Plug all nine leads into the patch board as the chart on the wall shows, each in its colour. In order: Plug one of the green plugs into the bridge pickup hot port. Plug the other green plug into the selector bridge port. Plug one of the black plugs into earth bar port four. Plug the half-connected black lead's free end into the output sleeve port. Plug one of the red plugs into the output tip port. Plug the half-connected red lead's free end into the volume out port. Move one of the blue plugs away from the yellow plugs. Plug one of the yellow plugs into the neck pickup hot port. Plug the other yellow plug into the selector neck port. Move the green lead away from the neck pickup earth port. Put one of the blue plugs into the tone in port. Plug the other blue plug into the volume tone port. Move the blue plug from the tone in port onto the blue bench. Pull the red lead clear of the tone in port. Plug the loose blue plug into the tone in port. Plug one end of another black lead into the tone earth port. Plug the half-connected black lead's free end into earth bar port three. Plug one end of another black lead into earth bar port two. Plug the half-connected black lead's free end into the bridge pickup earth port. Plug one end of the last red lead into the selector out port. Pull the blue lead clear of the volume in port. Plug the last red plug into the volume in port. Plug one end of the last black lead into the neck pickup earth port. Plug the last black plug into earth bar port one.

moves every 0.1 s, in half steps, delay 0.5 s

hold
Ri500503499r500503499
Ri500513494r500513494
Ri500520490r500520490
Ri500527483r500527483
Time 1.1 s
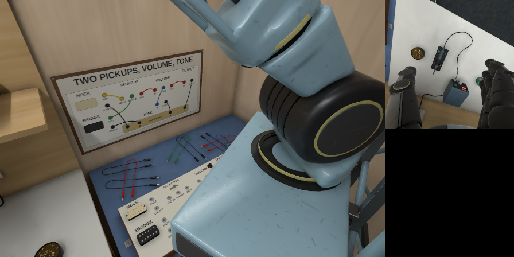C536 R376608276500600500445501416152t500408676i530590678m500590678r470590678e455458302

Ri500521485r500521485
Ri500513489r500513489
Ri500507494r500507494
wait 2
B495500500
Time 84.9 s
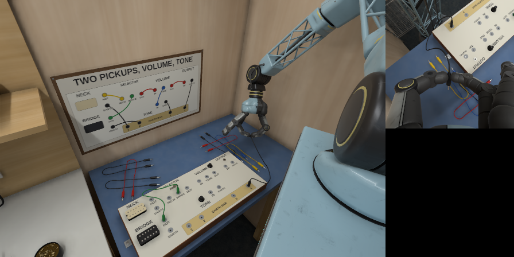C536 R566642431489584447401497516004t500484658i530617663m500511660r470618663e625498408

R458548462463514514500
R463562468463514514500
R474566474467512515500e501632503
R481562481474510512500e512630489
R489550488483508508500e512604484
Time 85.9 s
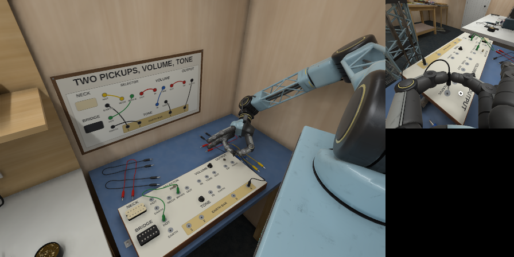C536 R548657414461535415408495540004t500484658i530617663m500511660r470618663e633554411

hold
R505510503e503516495
R506520506e506530490
R502522501e507534488
R499518497e507528488
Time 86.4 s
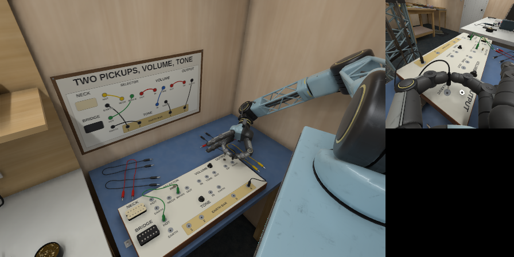C536 R547659414461534415409495540004t500484658i530617663m500511660r470618663e634559410

R498512496
R498508499
R499502502t500503499m500494497r500499501
Rm500493496
Rt500504499i500499501r500498502
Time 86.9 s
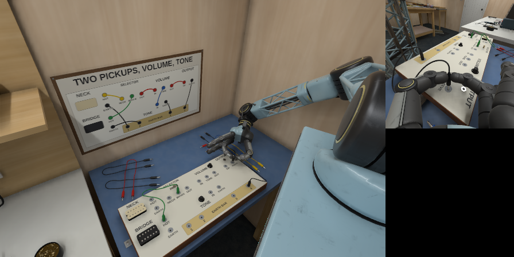C536 R548663414461534415409495540004t500484658i530617663m500511660r470618663e635565408

Rt500505498i500498501m500492495r500499501
Ri500497502m500491495r500500499
R501502498
R501504498t500506497i500498501m500489494
hold
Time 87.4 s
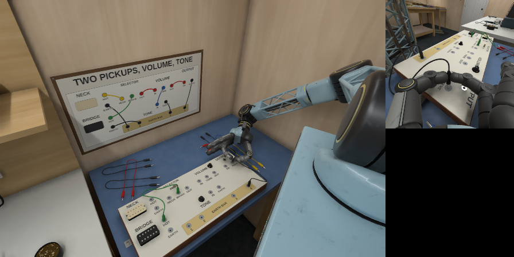C536 R548664414461534415409495540003t500484658i530617664m500510660r470617663e635566408

Rt500508496i500498501m500488493r500505496
hold
Ri500498502m500487492r500504497
Rt500509495m500486491
R498498499
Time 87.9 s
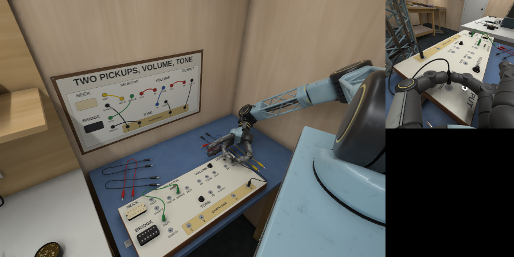C536 R548664414461534415409495540002t500484658i530613666m500510660r470612667e635566408

R498490499i500497502m500484490r500502498
R498482499
R499474502t500510494i500497501m500483489
R499474502
R500484500t500511494i500498501m500482488r500504497
